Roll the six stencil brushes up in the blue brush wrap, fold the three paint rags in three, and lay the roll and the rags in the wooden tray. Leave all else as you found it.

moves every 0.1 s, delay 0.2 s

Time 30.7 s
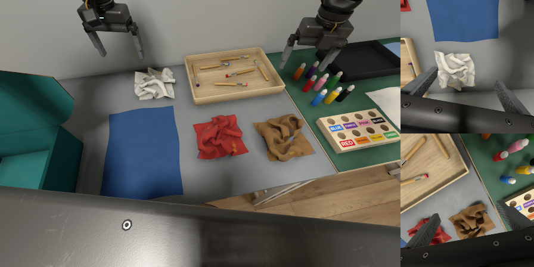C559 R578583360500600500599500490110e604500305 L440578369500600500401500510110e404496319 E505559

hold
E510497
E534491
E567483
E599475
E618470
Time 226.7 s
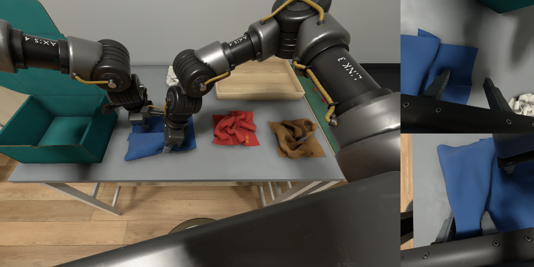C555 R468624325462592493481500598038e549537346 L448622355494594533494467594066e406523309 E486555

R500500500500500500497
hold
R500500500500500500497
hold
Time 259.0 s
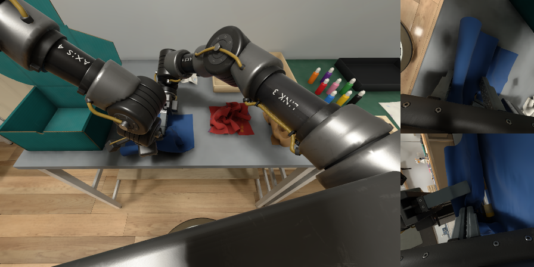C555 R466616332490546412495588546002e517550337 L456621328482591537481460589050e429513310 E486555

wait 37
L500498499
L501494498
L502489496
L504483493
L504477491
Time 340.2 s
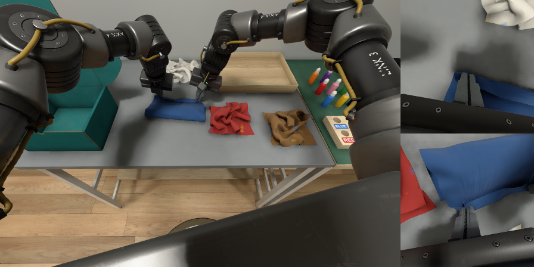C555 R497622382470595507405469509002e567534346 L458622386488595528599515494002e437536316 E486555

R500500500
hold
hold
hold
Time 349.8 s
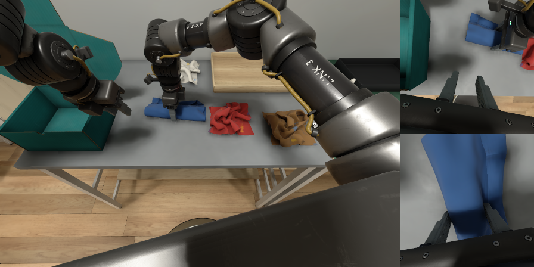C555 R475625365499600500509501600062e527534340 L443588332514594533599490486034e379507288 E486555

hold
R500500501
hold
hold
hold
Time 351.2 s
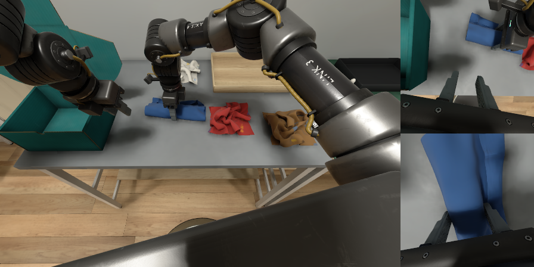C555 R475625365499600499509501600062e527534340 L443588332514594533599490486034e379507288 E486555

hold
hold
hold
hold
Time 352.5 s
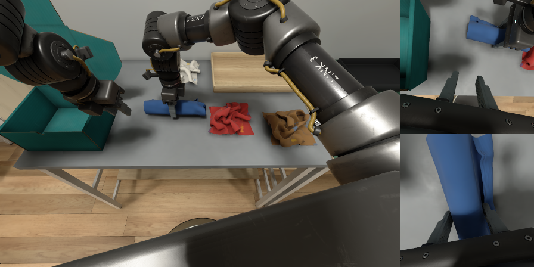C555 R475619365499600500509500600058e528529340 L443588332514594533599490486034e379507288 E486555

R500494500501500500500e500492498
R500499500501500500497
R500500500500500500500
R500500500500500500497
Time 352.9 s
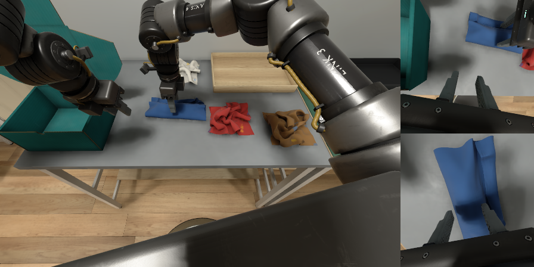C555 R475614366500600502509498600053e528525339 L443588332514594533599490486034e379507288 E486555

R500500500
R500500500500500500497
hold
R500500500500500500497
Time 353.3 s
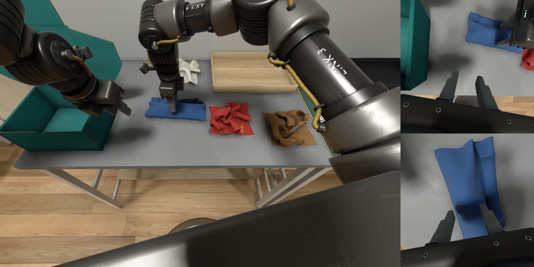C555 R475614366500600502509498600047e528526339 L443588332514594533599490486034e379507288 E486555

hold
R500500500500500500497
hold
R500500500500500500497
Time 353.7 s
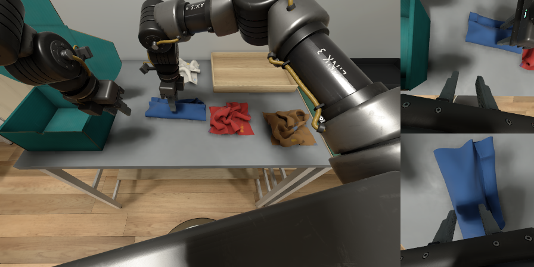C555 R475614366500600502509498600041e528526339 L443588332514594533599490486034e379507288 E486555

hold
R500500500500500500497
hold
R500499499500500500497
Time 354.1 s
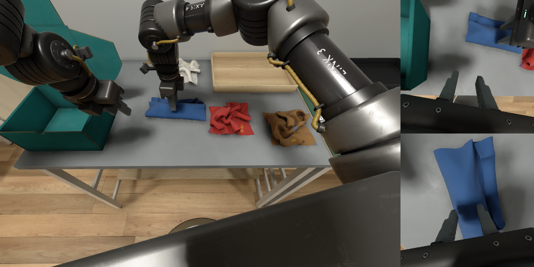C555 R475615366500600502509498600035e528526339 L443588332514594533599490486034e379507288 E486555

hold
R500499500500500500497
hold
R501500500500500500497
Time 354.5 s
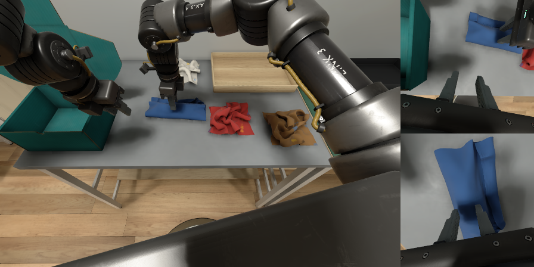C555 R475614366500600502509498600029e528525339 L443588332514594533599490486034e379507288 E486555

hold
R500500500500500500497
hold
R500500500500500500497
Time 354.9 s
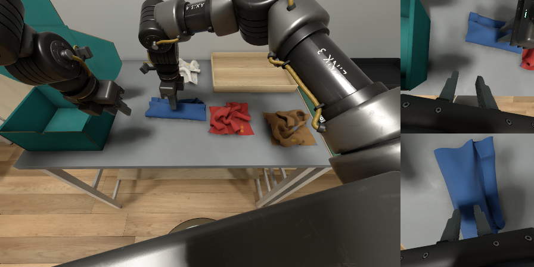C555 R475614366500600502509498600023e528526339 L443588332514594533599490486034e379507288 E486555

hold
R500500500500500500497
hold
R500500499500500500497
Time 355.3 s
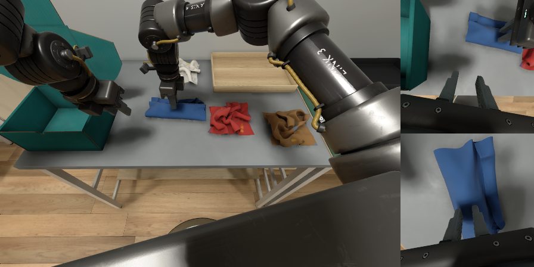C555 R475614366500600502509498600017e528526339 L443588332514594533599490486034e379507288 E486555

hold
R500500500500500500497
hold
R500500500500500500497
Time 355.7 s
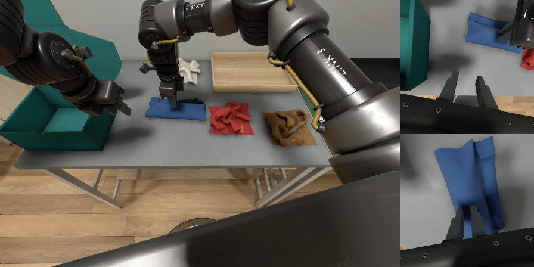C555 R475614366500600502509498600011e528526339 L443588332514594533599490486034e379507288 E486555

hold
R500500500500500500540
R501500500500500500540
R501500500500500500540
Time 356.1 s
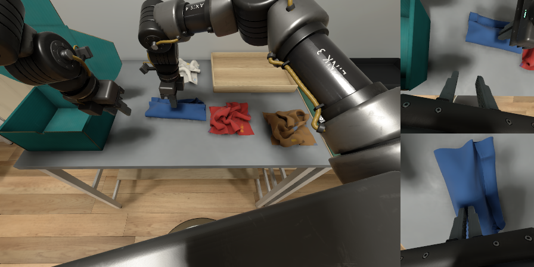C555 R475615366500600502509498600006e528526339 L443588332514594533599490486034e379507288 E486555

R500499500500500500540
R500499500500500500540
R500500500500500500540
R500500500500500500533
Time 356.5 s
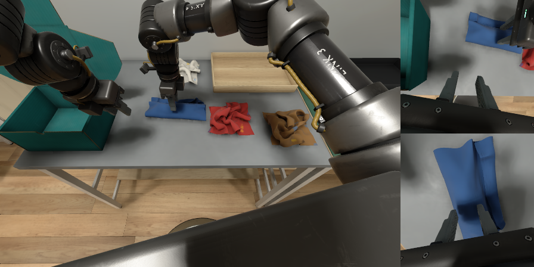C555 R475614366500600502509498600053e528526339 L443588332514594533599490486034e379507288 E486555

hold
hold
hold
hold
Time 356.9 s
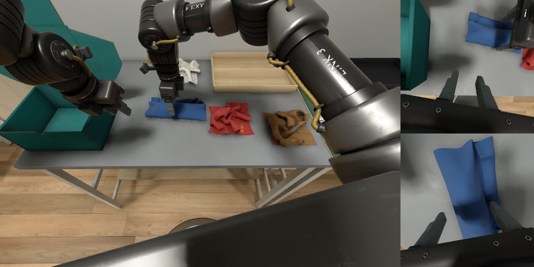C555 R475614366500600502509498600086e528526339 L443588332514594533599490486034e379507288 E486555

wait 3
R500501499
R500507499499500500500
R500513499498500500500
R500516500
R500515500
R500513500
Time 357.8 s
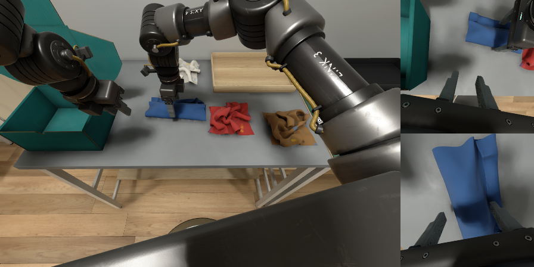C555 R475619366500600500509500600086e527529339 L443588332514594533599490486034e379507288 E486555

R500511500
R500510499
R500508500
R500506500
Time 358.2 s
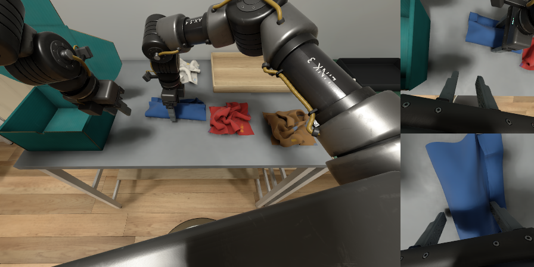C555 R475623366500600500509500600086e527532340 L443588332514594533599490486034e379507288 E486555

R500505500
hold
hold
hold
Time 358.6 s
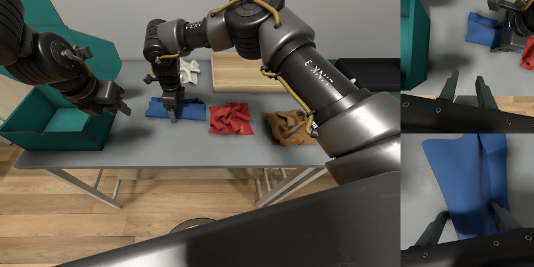C555 R475625366500600500509500600086e526534340 L443588332514594533599490486034e379507288 E486555

R500500500499500500495
R500500501
hold
R501500501500500500495
R501500501
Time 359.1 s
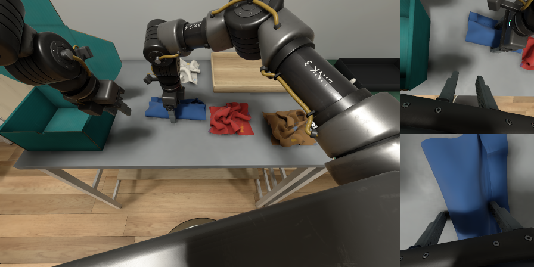C555 R475625366500600500509500600081e526534340 L443588332514594533599490486034e379507288 E486555

R501500502500500500495
hold
R500500501500500500495
R500500501
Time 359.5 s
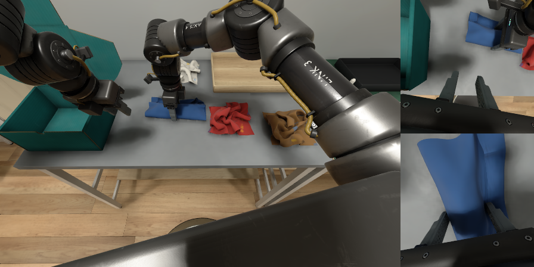C555 R475625366500600500509500600072e526534340 L443588332514594533599490486034e379507288 E486555

R500500502500500500495
hold
R500500501500500500495
hold
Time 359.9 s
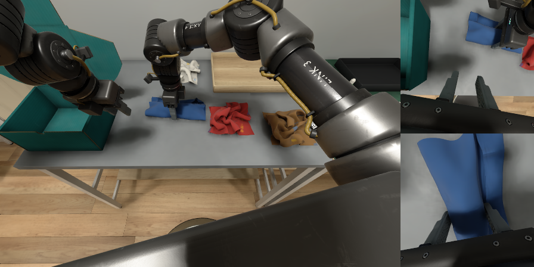C555 R475625367500600500509500600063e526534340 L443588332514594533599490486034e379507288 E486555

R500500500500500500495
hold
R500500499500500500495
hold
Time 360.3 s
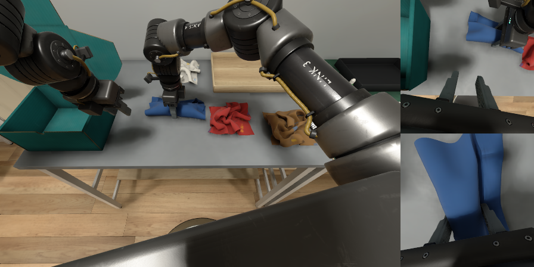C555 R475625367500600500509500600053e526534340 L443588332514594533599490486034e379507288 E486555

R500500500500500500495
hold
R501501500500500500495
hold
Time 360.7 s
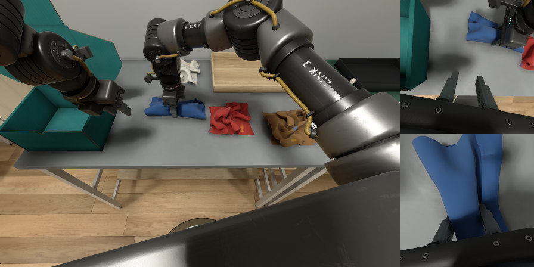C555 R475625367500600500509500600044e526534340 L443588332514594533599490486034e379507288 E486555

hold
R500501500
R500501500500500500495
hold
